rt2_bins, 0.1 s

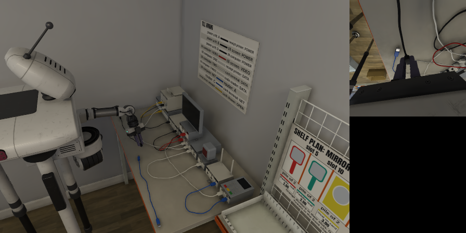R 541 302 882, 13 -40 -91, 95 31 0, 12. Base. Camera 280 -862 1850, 33 77 -55, 92 -39 0

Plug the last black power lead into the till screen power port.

0 139 129 134 128 129 142 255 128 128 128
